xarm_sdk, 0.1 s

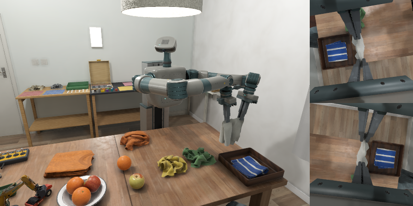R 531 138 232, 5 18 -98, 97 -25 0, 2. L 555 240 234, -5 -17 -98, -97 25 0, 10. Base. Camera 1229 -830 712, -81 50 -32, 53 85 0
right.set_servo_cartesian([530.8, 138.3, 231.5, 179.9, -10.8, 75.6])
right.set_gripper_position(16)
left.set_servo_cartesian([554.6, 239.7, 233.9, 179.9, -10.4, -104.4])
left.set_gripper_position(66)
base.move(0.0, 0.0, 0.0)

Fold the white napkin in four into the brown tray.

right.set_servo_cartesian([530.2, 131.3, 219.6, 179.9, -10.7, 75.6])
right.set_gripper_position(0)
left.set_servo_cartesian([553.6, 231.8, 220.7, 179.9, -10.3, -104.4])
left.set_gripper_position(40)
base.move(-0.2, 0.1, 0.0)
